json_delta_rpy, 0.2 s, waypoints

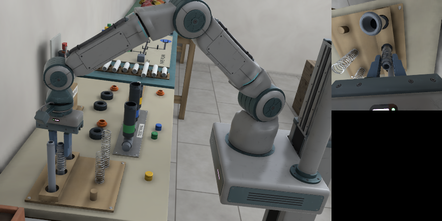R 629 197 916, -1 1 -100, 99 -11 -1, 25. Camera 390 1003 1469, -3 -90 -44, -99 -2 12

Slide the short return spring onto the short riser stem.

{"arm": {"position": {"x": 0.1, "y": 0.1, "z": -16.1}, "grip": 0.18}}
